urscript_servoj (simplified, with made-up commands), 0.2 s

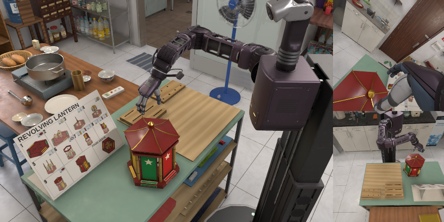R joints 92 43 -83 112 77 -64 28, 497 -45 359, 1 0 -100, 72 70 0, 71, tips 12 -3 105, 20 81 105, 5 81 105, -9 34 55, -18 32 50. Torso joints 781. Base. Camera 405 853 1049, 3 -78 -62, -100 -3 0
servoj([1.6012, 0.7492, -1.4491, 1.9507, 1.3517, -1.1119, 0.4833])
rq_move(31)
set_thumb([0.012, -0.003, 0.105])
set_index([0.020, 0.081, 0.105])
set_middle([0.005, 0.081, 0.105])
set_ring([-0.009, 0.034, 0.055])
set_little([-0.018, 0.032, 0.050])
set_torso([0.781])
set_base([0.000, 0.000, 0.0000])

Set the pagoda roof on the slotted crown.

halt
